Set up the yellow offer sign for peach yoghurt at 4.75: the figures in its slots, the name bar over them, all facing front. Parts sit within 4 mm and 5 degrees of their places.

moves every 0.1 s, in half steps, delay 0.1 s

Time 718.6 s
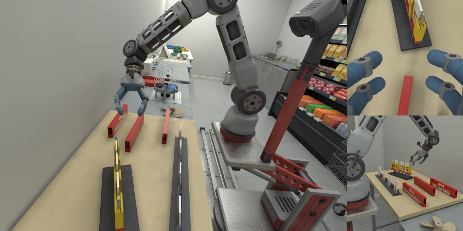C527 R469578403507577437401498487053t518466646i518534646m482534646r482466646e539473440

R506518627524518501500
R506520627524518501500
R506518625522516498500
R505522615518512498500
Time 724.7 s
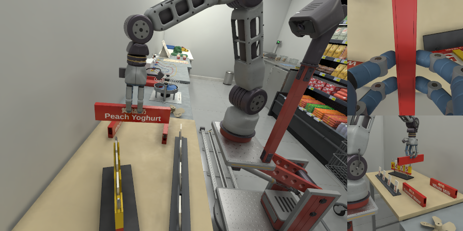C527 R475568388498600499525499403016t518485646i518517646m482517646r482485646e555467424

R510484429500410498500
R510484429500410498500
R510482429500408500500
R510484429500408500500
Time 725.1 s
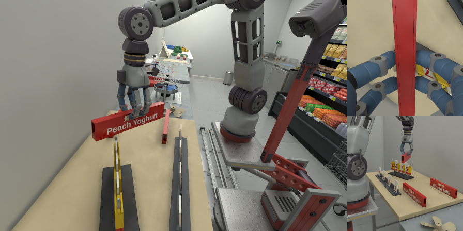C527 R477564373500600499580499439016t518485646i518517646m482517646r482485646e553469418

R512486425500410500500
R511488423500414500500
R511500421500426500500
R511510423500442500500
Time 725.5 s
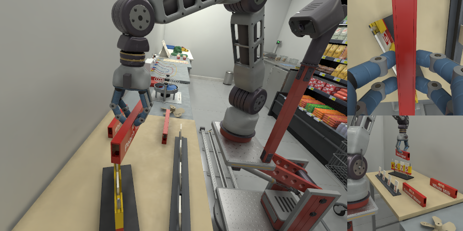C527 R479562357501600500600499501016t518485646i518517646m482517646r482485646e552471410

R510528443500464500500
R506538466500482500500
R502528486
R501510494
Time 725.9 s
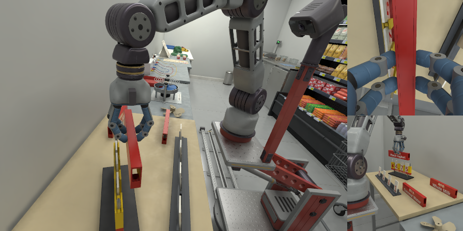C527 R481567345501600501595499531016t518485646i518517646m482517646r482485646e549476403

hold
R500498500
R496500500
R484502496
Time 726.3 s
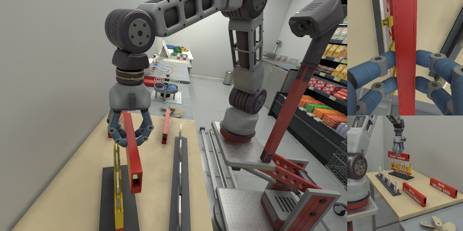C527 R481568344501600500595499531016t518485646i518517646m482517646r482485646e549476402

R471504491
R463508490
R463514490
R475516493
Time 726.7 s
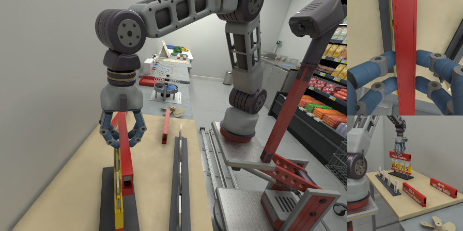C527 R476569342501600500595499531016t518485646i518517646m482517646r482485646e545479400

R489514495
R496514498
R498516498
R500516500
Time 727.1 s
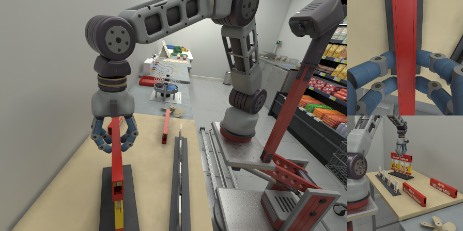C527 R472572341501600500595499531016t518485646i518517646m482517646r482485646e541482398

R502516500
hold
R500504500
Rt500515494i500476489m500476489
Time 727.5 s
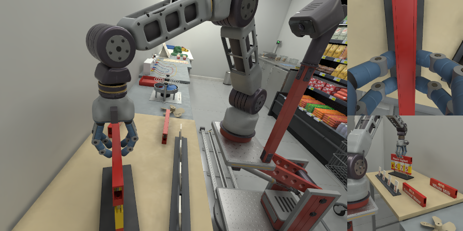C527 R473576341501600500595499531016t518485646i518517646m482517646r482485646e541483398

hold
R500500500
R500508500
R500518500m500477489r500522489
R500524500t500514494i500477490r500522490
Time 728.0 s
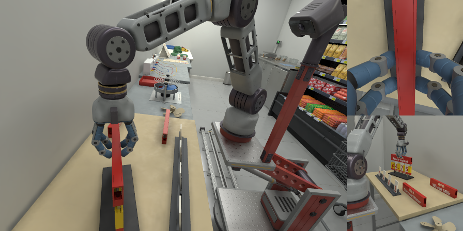C527 R472576341501600500595499531016t518485646i518517646m482517646r482485646e541483398

R500522500m500478490
R500516500
R500510500
hold
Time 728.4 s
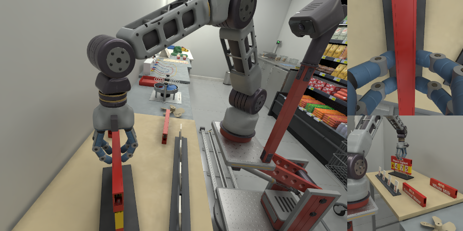C527 R472581341501600500595499531017t518485646i518517646m482517646r482485646e540484397

R500502500
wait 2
Rt500507498i500488496m500488496r500511496
Rt500499500i500499500m500499500r500501500
Ri500501500m500501500r500499500
hold
Rt500500499i500501500m500501500
Rt500499500r500499500
Rt500495500i500505500m500505500r500495500
Rt500492500i500507500m500508500r500492500
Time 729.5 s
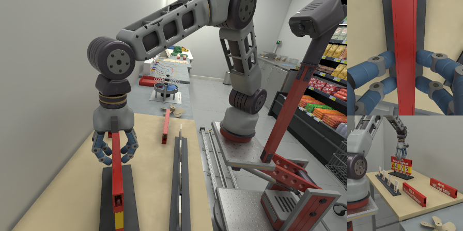C527 R472582341501600500595499531021t518482646i518519646m482519646r482482646e540484397

Rm500506500
Rt500497500i500503500m500503500r500496500
R500494500t500498500i500502500m500502500r500497500
R500486500t500495500i500505500m500505500r500495500
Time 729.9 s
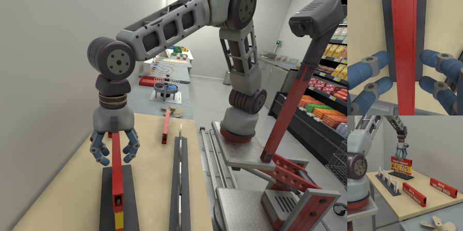C527 R472582341501600500595499531035t518475646i518526646m482525646r482475646e540484397

R500470500t500492500i500508500m500508500r500492500
R500452498t500489500i500511500m500511500r500489500
R500434500502500498500
R498420500
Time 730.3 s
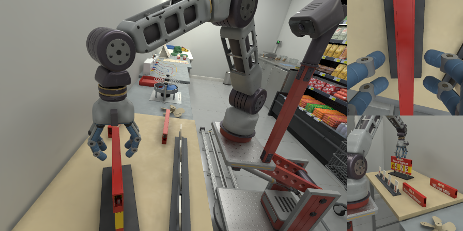C527 R472575341501600500595499531049t518468646i518532646m482532646r482468646e541483398

R498410500500500500500
R500404500
R500412500
R500426500
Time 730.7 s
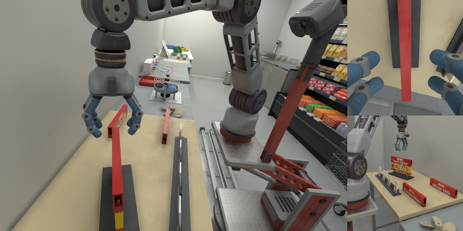C527 R472554341501600501595498531059t518463646i518537646m482537646r482463646e544479400

R498452500
R500478500
hold
hold
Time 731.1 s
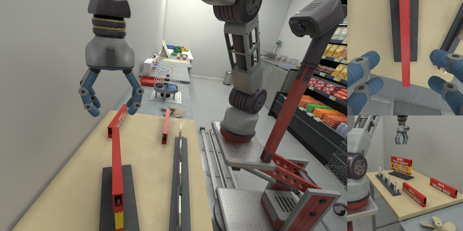C527 R472546341501600501595498531059t518463646i518537646m482537646r482463646e544479401

hold
hold
hold
hold
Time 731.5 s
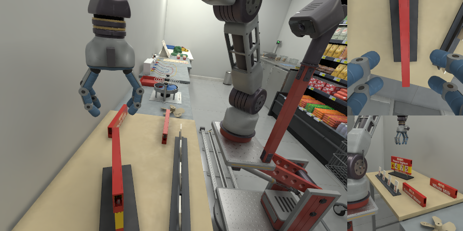C527 R472546341502600501595498531059t518463646i518537646m482537646r482463646e544479400

hold
hold
hold
hold
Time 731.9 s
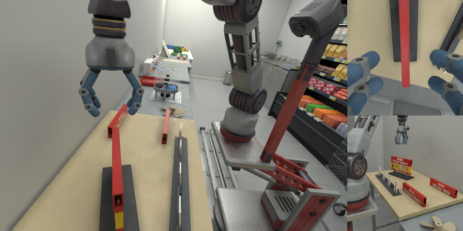C527 R472546341502600501595498531059t518463646i518537646m482537646r482463646e544479400

done
